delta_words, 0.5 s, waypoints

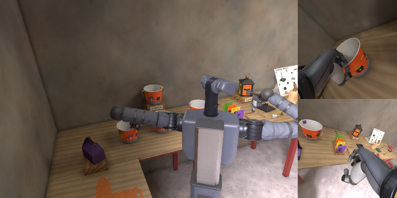R 678 773 1343, -17 97 15, 30 -9 95, 15, tips 17 26 106, 17 68 108, 6 43 74, -10 41 66, -21 39 60. L -175 941 1427, -21 97 13, 82 25 -52, 0, tips 17 -36 106, 19 -53 108, 6 -45 63, -10 -43 56, -22 -42 51. Base. Camera 1063, -3 43 90, 100 7 0

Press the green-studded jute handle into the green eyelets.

R right 3 near 1 open 1t500500500i500500500m500500500r500500500l500500500 L right 8 up 62 away 4 cw 2 open 16t500510501i498484500m500502511r500502505l500503507 B500500500
